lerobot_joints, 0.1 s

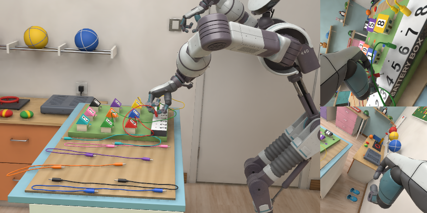R joints 151 95 -90 128 87 -85 34, 523 -457 401, -1 1 -100, 100 0 -1, 8, tips 24 38 133, 27 78 136, 8 54 93. L joints -39 132 46 131 34 -78 74, 644 251 92, 13 52 -84, -97 24 0, 0, tips 25 -45 133, 27 -71 136, 9 -56 81. Torso joints 401. Base. Camera 457 2134 688, 8 -96 -28, -99 -10 5
{"right_j1.pos": 151.1, "right_j2.pos": 94.7, "right_j3.pos": -89.7, "right_j4.pos": 127.9, "right_j5.pos": 87.4, "right_j6.pos": -85.5, "right_j7.pos": 33.5, "right_grip.pos": 7, "right_thumb_x.pos": 24.4, "right_thumb_y.pos": 38.0, "right_thumb_z.pos": 133.3, "right_index_x.pos": 26.5, "right_index_y.pos": 78.4, "right_index_z.pos": 135.6, "right_middle_x.pos": 8.5, "right_middle_y.pos": 54.2, "right_middle_z.pos": 92.8, "left_j1.pos": -39.5, "left_j2.pos": 132.4, "left_j3.pos": 45.8, "left_j4.pos": 131.0, "left_j5.pos": 33.6, "left_j6.pos": -77.9, "left_j7.pos": 73.6, "left_grip.pos": 0, "left_thumb_x.pos": 24.7, "left_thumb_y.pos": -44.7, "left_thumb_z.pos": 133.3, "left_index_x.pos": 27.3, "left_index_y.pos": -71.0, "left_index_z.pos": 135.6, "left_middle_x.pos": 8.7, "left_middle_y.pos": -55.8, "left_middle_z.pos": 80.9, "t1.pos": 401.5, "forward.pos": 0.0, "left.pos": 0.0, "turn_left.pos": 0.0}

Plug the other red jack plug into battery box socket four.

{"right_j1.pos": 151.1, "right_j2.pos": 94.7, "right_j3.pos": -89.7, "right_j4.pos": 127.9, "right_j5.pos": 87.4, "right_j6.pos": -85.5, "right_j7.pos": 33.5, "right_grip.pos": 7, "right_thumb_x.pos": 24.4, "right_thumb_y.pos": 38.7, "right_thumb_z.pos": 132.6, "right_index_x.pos": 26.6, "right_index_y.pos": 78.3, "right_index_z.pos": 135.6, "right_middle_x.pos": 8.4, "right_middle_y.pos": 54.3, "right_middle_z.pos": 92.1, "left_j1.pos": -39.8, "left_j2.pos": 132.6, "left_j3.pos": 45.8, "left_j4.pos": 130.9, "left_j5.pos": 33.3, "left_j6.pos": -77.9, "left_j7.pos": 73.9, "left_grip.pos": 0, "left_thumb_x.pos": 25.0, "left_thumb_y.pos": -48.2, "left_thumb_z.pos": 131.3, "left_index_x.pos": 28.0, "left_index_y.pos": -67.1, "left_index_z.pos": 133.6, "left_middle_x.pos": 8.8, "left_middle_y.pos": -55.7, "left_middle_z.pos": 81.0, "t1.pos": 401.5, "forward.pos": 0.0, "left.pos": -0.1, "turn_left.pos": 0.0}
